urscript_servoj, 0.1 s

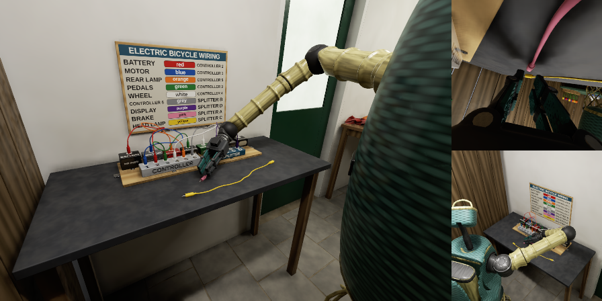R joints 106 48 38 101 5 -47 57, 670 -149 48, -17 88 -44, -98 -19 -1, 22. Torso joints 658. Base. Camera 194 378 408, 54 -75 -37, -80 -59 3
servoj([1.8543, 0.8332, 0.6656, 1.7626, 0.0925, -0.8208, 0.9956])
rq_move(204)
set_torso([0.658])
set_base([0.000, 0.000, 0.0000])

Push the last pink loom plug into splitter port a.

servoj([1.8325, 0.8278, 0.6697, 1.7492, 0.0966, -0.8202, 0.9806])
rq_move(216)
